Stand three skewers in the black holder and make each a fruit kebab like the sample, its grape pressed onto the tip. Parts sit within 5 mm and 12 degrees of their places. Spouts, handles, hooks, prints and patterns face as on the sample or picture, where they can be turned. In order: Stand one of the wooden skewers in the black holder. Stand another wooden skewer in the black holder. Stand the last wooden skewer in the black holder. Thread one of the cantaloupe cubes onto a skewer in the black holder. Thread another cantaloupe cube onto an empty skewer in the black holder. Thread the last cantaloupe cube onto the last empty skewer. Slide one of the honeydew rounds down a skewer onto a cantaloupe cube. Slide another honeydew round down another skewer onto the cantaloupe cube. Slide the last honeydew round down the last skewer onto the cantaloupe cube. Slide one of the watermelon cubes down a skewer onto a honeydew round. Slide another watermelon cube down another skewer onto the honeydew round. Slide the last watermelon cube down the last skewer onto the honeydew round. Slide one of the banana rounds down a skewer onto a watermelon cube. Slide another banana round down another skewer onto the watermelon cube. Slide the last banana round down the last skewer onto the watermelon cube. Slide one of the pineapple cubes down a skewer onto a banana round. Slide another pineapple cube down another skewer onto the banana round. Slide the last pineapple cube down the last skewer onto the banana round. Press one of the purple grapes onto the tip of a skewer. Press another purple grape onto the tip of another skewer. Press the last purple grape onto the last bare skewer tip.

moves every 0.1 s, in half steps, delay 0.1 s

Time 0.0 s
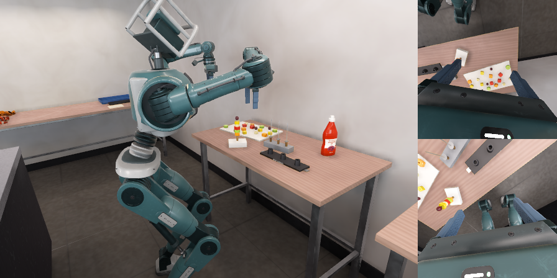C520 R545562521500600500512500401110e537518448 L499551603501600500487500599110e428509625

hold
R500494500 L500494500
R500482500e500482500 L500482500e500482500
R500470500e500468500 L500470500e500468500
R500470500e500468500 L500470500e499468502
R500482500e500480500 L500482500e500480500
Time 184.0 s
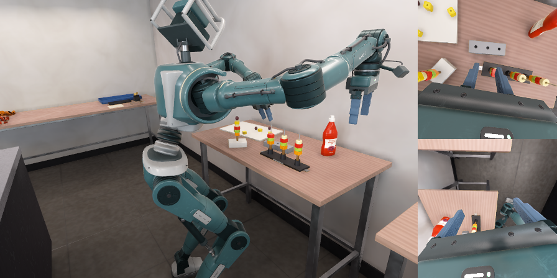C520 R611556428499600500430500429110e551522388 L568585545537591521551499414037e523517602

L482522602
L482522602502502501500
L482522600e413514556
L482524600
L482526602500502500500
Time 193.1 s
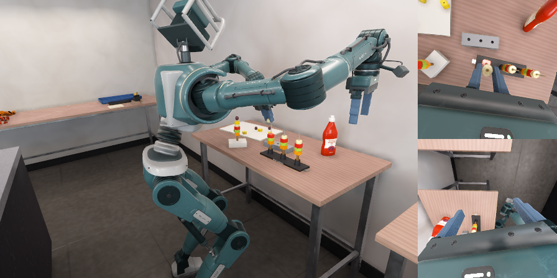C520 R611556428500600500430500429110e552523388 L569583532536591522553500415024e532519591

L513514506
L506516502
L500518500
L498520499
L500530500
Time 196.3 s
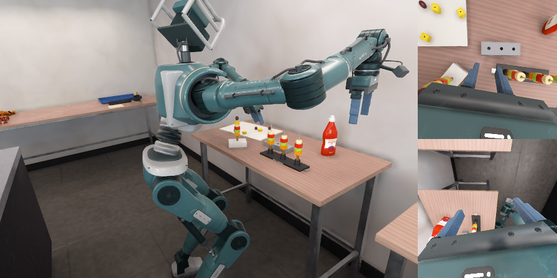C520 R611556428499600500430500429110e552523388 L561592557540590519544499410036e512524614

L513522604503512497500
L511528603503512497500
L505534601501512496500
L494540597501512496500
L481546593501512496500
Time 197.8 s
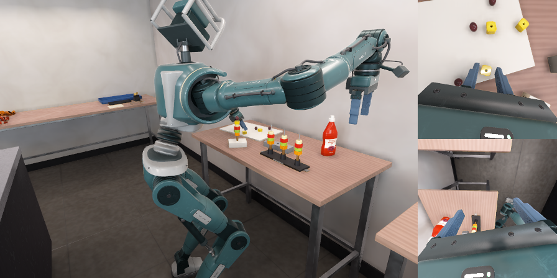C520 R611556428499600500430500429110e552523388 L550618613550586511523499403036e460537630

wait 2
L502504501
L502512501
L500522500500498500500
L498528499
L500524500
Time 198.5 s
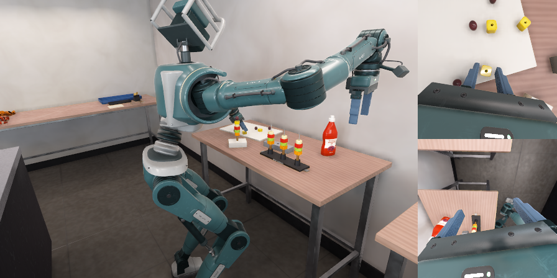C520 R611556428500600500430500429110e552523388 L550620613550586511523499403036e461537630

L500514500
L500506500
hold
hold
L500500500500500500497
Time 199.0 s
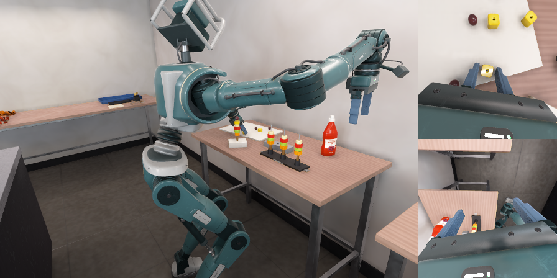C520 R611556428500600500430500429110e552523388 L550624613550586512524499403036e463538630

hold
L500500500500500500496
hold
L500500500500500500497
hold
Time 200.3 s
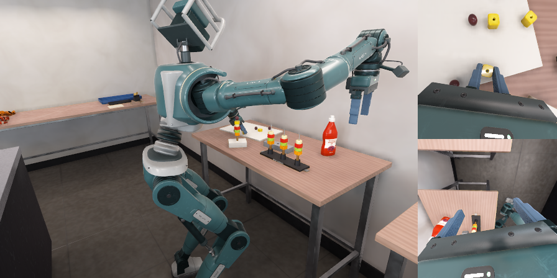C520 R611556428499600500430500429110e552523388 L550624613550586511524499403024e463538630

L503474497
L510460489
L526448475502498501500
L540440459500496500500
L546440442500494500500
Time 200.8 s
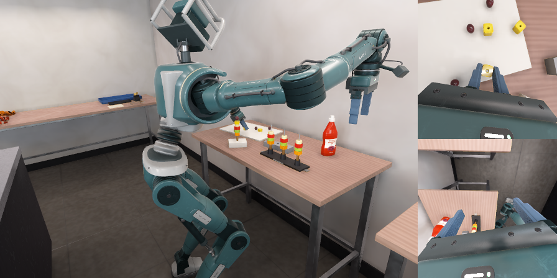C520 R611556428500600500430500429110e552523388 L553615610550586512524500403024e463537630

L545442431500494500500
L544448422500494500500e582476490
L540454416500494500500
L535460411500492500500
L530466407499492502500
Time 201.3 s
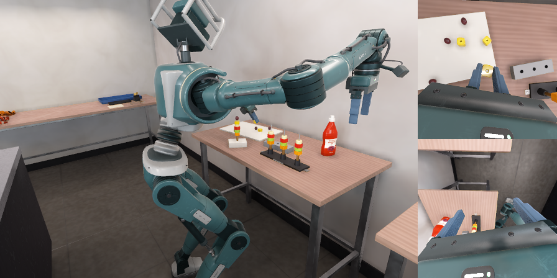C520 R611556428500600500430500429110e552522388 L565600590549586515530500404024e483532628

L529470404500492500500e599480458
L527472404500492500500e598478449
L525474403500492500500e594482442
L523476402498490499500e588484435
L521476402498490499500
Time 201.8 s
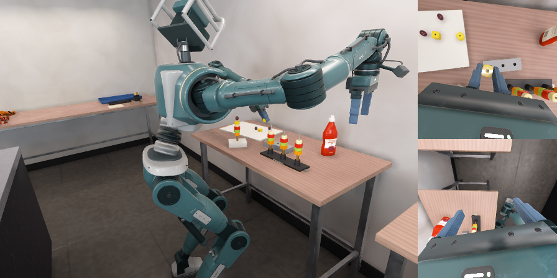C520 R611556428500600500430500429110e552522388 L573592564547586518537500407024e510527616

L521474402500492500500
L521478402500492500500
L521480402500492500500e562486412
L520480401500492500500
L520482399500492500500
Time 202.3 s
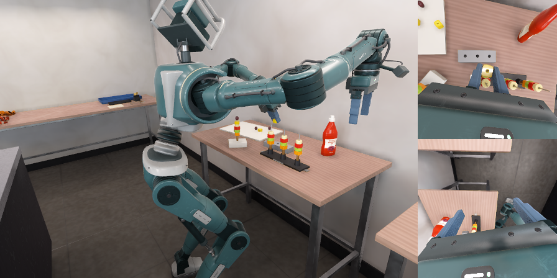C520 R611556428500600500430500429110e552523388 L579585536545587522545499411024e531524594

L516488398498494499500
L512492398498494499500
L508496399500494500500
L509498401
L509500419500498500500
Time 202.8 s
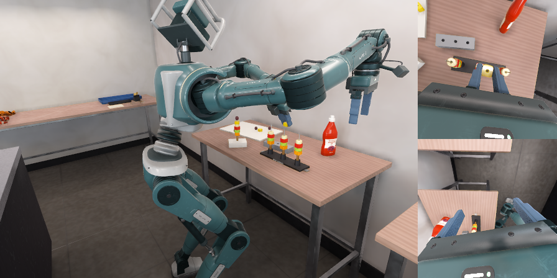C520 R611556428500600500430500429110e552523388 L583582508542587525552499414024e542524566

L508500439
L506500464
L504500482
hold
hold
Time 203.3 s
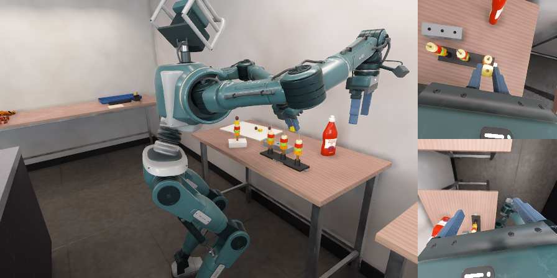C520 R611556428500600500430500429110e552523388 L585582493542587526552500415024e543525551

hold
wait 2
L504500501
L511502506
L523502514
L533504520
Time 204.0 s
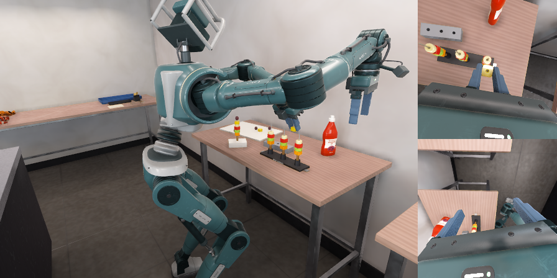C520 R611556428500600500430500429110e552523388 L586582494542587525552500415024e543525552

L531508519
L523512514
L513514506
L506516502
L502516501
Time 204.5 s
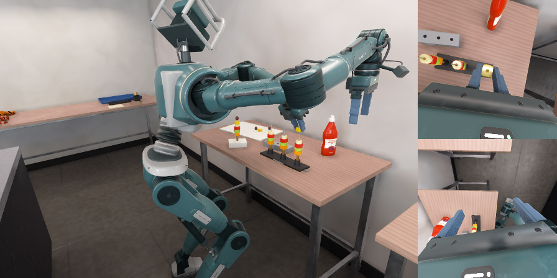C520 R611556428500600500430500429110e552523388 L593585498542587525552499415024e543527554

L500516500
L498514499
L498512499
hold
hold
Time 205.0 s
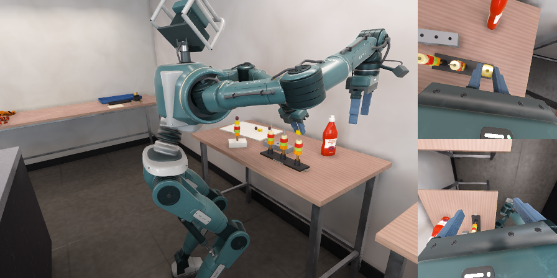C520 R610556428500600500430500429110e552523388 L593588498543587525552499415024e544529553

hold
L500504500499500502512
L502502501
L502500501
hold
hold
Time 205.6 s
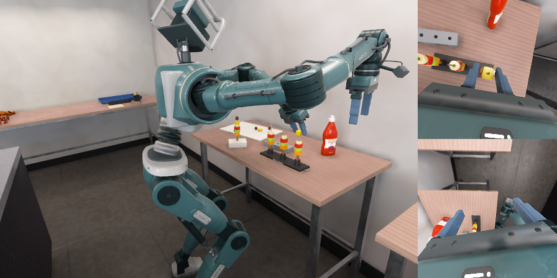C520 R611556428499600500430500429110e552523388 L594588498542587525552499415036e544529554

L500498500499500504500
L500496500495500509500
L500494500491500514500
L500494500490500518500
L500494500489500519500
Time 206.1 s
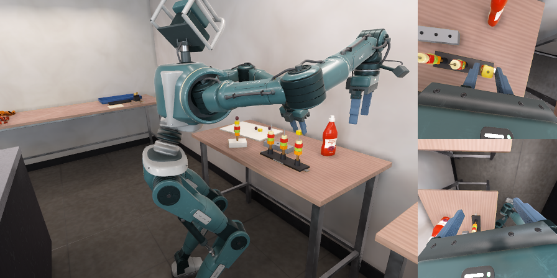C520 R611556428500600500430500429110e552523388 L593587498537591522552499415036e544529555

L498494499487500519500
L498494499487500519500
L500494500489500519500
L500494500489500519500
L498496499489500519500
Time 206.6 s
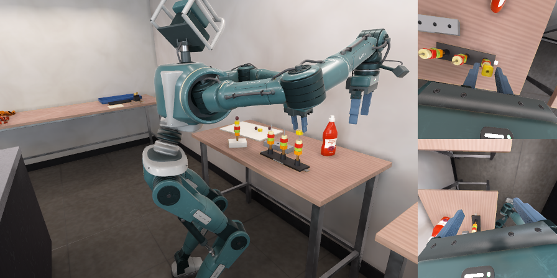C520 R611556428500600500430500429110e552523388 L593586498519598511552499415036e544531556

L500496500489498519500
L501498498490500518500
L500500500490500516500
L498500499494500511500
L498500499496500505500
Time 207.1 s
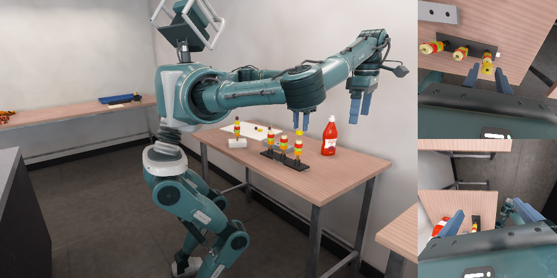C520 R611556428500600500430500429110e552523388 L593585498502600500553499415036e544533555

hold
hold
hold
L502500501500500500477
hold
hold
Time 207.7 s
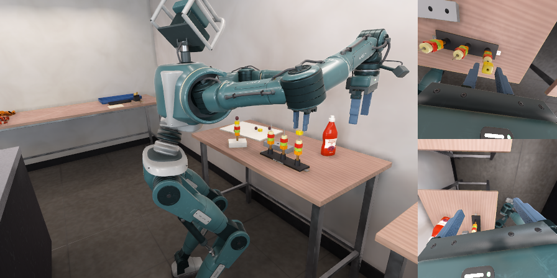C520 R611556428500600500430500429110e552523388 L593585498500600498553499415035e544534555

hold
hold
hold
L500502500
L500506500
L500510500
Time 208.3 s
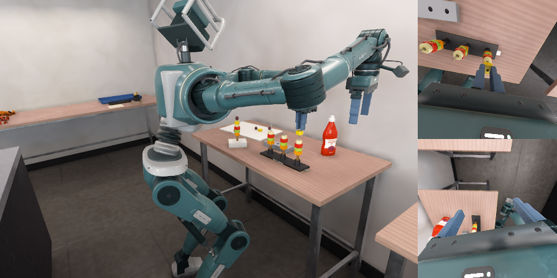C520 R611556428500600500430500429110e552523388 L593585498500600498553499415013e544534555

L498516499
L497520501
L499522502
L501518503
hold
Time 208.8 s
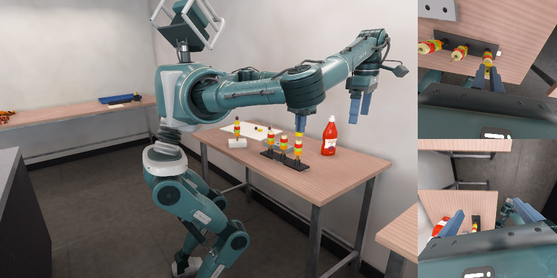C520 R611556428500600500430500429110e552523388 L593587498500600498553499415013e544535555

hold
hold
L500510500
L500514500
L499522502
L499530502
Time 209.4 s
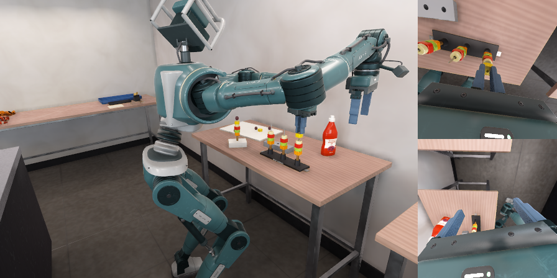C520 R610556428500600500430500429110e552523388 L593589498500600498553499415013e544536555

L499532502
L499530502
L499522502
L499518502
hold
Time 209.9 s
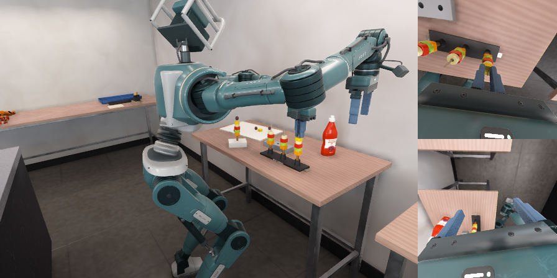C520 R610556428500600500430500429110e552523388 L593593498500600498553498415013e544538555

hold
L502506501
L500496500
L497492497
L491490495
L481486489
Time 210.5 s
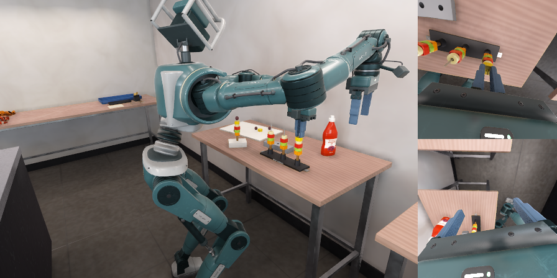C520 R611556428499600500430500429110e552523388 L593592498500600498553499415013e544538555

L471478486
L468472495
L469470515501498498523
L475474548503494497500
L483482579505488493500
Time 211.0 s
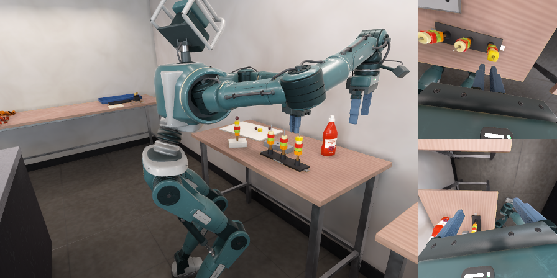C520 R611556428499600500430500429110e552523388 L585586497501600499553499415016e543535560

L492498597505484491500
L500514604507482492500
L508524604510480491500
L511528603510480489500
L511530601512478489500
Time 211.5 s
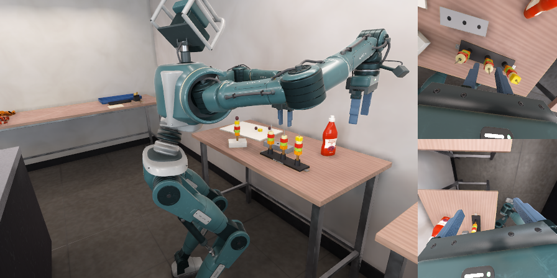C520 R611556428499600500430500429110e552523388 L584587522509599506565499424036e538533582

L511534601512476489500
L512536599515474488500
L512538599515474488500
L506538599514474490500
L501538600516476491500
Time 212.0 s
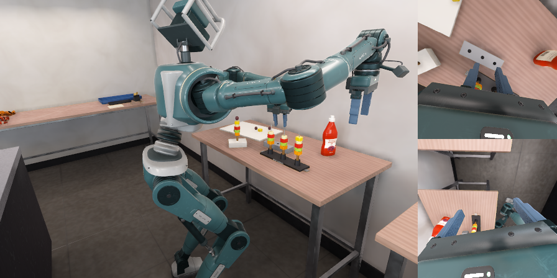C520 R611556428499600500430500429110e552523388 L587596550516596521581499441036e530536597

L499538599516476491500
L499538599515476493500e475508529
L501538600515478494500e476510526
L502538598513480494500e477512524
L503540596513482494500e478512522
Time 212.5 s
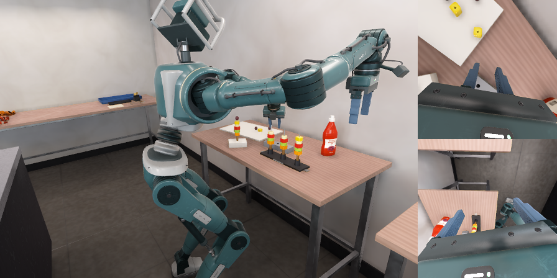C520 R611556428500600500430500429110e552522388 L587607578516591538592500461036e523539606

L502538592510486495500
L501534577507490498500
L501528559504494499500
L501518534
L500508517
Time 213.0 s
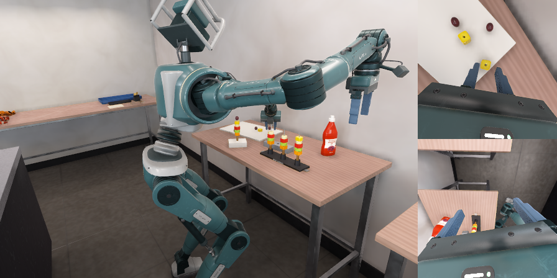C520 R611556428500600500430500429110e552523388 L587617601514587547596499473036e518543610

L501504504
hold
L501500498
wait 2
L500504500
L503510499
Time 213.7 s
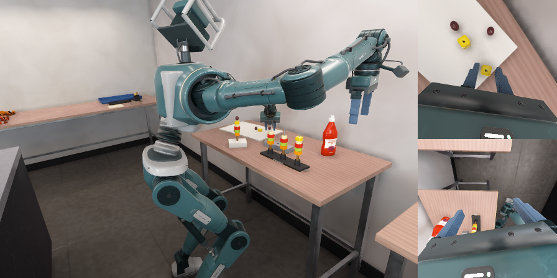C520 R611556428500600500430500429110e552523388 L587618603514587547596499473036e517544610

L501522498
L500528500
L499524502
L500514500
L501506498
